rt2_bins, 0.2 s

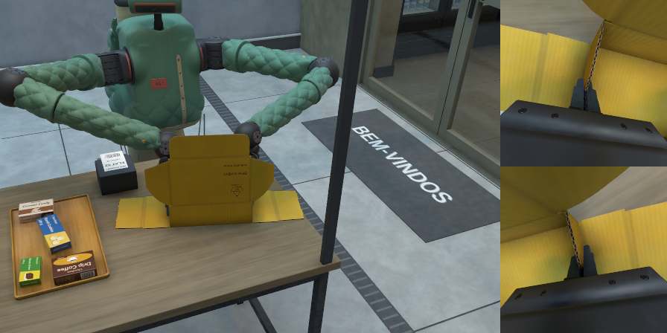R 825 -233 18, 32 -12 -94, -36 -93 0, 3. L 887 9 27, 36 -13 -92, -34 -94 0, 3. Base. Camera 2113 -613 1036, -75 38 -54, 44 90 2

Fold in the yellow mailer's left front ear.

0 128 128 128 128 128 128 247 129 128 123 128 128 128 255 128 128 128
